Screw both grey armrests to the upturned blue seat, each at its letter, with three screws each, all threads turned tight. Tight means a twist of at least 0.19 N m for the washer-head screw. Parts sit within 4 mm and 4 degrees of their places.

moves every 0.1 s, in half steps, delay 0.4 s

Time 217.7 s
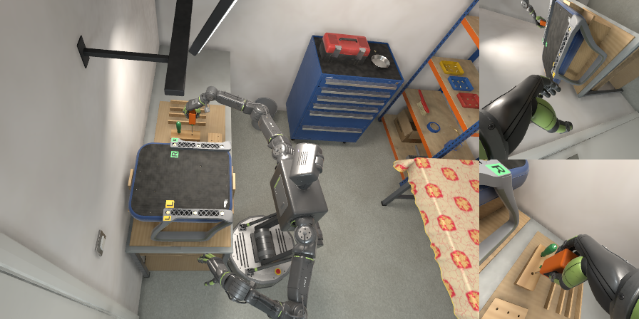C558 R477866549500600500400500499036t516522624i522572626m504572625r487569621l473568609e573831534 L509832314443581491514498401073t515497625i521409626m504409625r487409622l473408608e597829275

R503386494
R501388490500498500500
R499386484502496500500
R495392469502494500500
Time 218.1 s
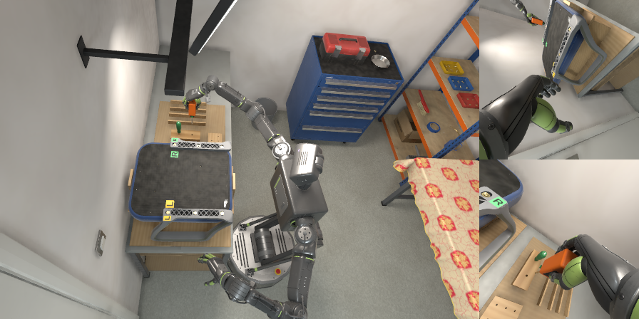C558 R477844549500600501400500499036t516522624i522572626m504572625r487569621l473568609e567829532 L509832313443581490514498401073t515497625i521409626m504409625r487409622l473408608e597829275

R490398451502494502500
R484416430502490502500
R479436418502486500500
R474458405500484500500
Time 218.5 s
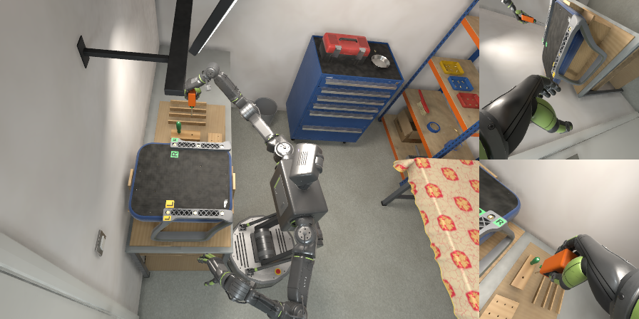C558 R476822547501600501400501498036t516522624i522572626m504572625r487569621l473568609e555820526 L508832314443581490514498401073t515497625i521409626m504409625r487409622l473408608e597829275

R473474399500484500500
R473486397500484500500
R473492397500484502500
R473496397500484502500
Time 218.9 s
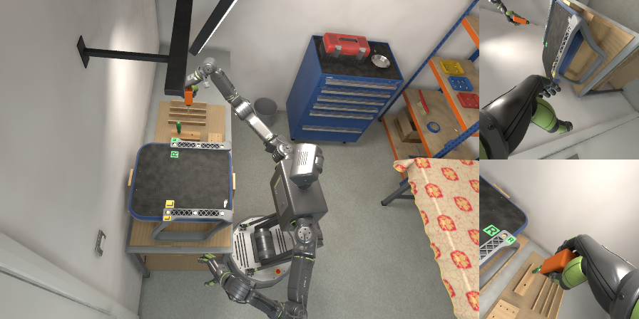C558 R472807532500600502401500489036t516522624i522572626m504572625r487569621l473568609e546810518 L509832313443581491514498401073t515497625i521409626m504409625r487409622l473408608e597829275

R473496397500484500500
R474494403500484500500t502543482i498473491r501494499e473492459
R479496416500486500500
R487508441498490500500
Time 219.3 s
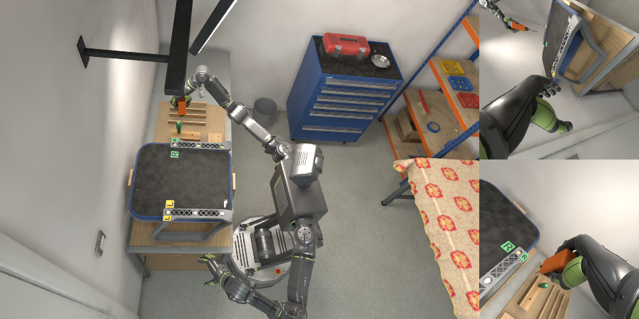C558 R465805510500600502403500478036t516522624i522572626m504572625r487569621l473568609e539810511 L508832313443581491514498401073t515497625i521409626m504409625r487409622l473408608e597829275

R493516465
R499514488500498502500
hold
hold
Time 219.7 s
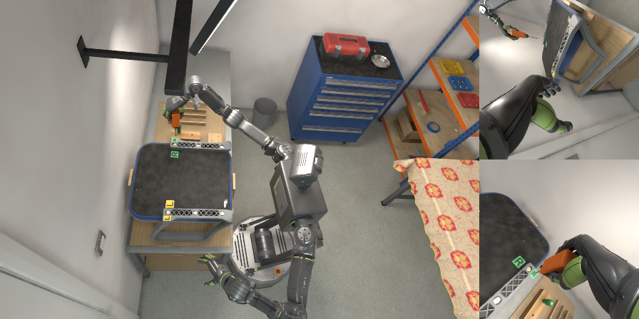C558 R459806491500600502406501467036t515522624i521572626m504572625r487570622l473568609e534810503 L508832313443581491514499401073t515497625i521409626m504409625r487409622l473408608e597829275

hold
hold
hold
hold
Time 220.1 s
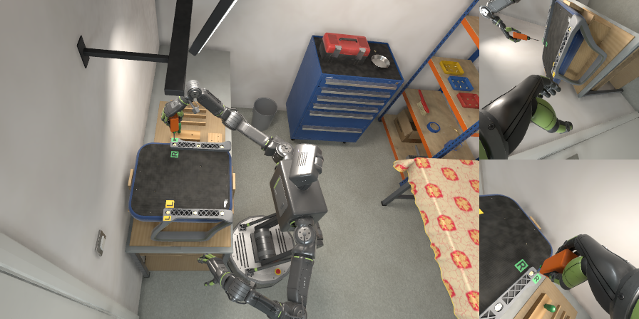C558 R459809488499600502406500466036t515521624i521572626m504572625r487570622l473568609e533813502 L508832313443581491514499401073t515497625i521409626m504409625r487409622l473408608e597829275

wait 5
R502510500
R502524498t502543482r502493498
R502530498
R502524498
R502516500
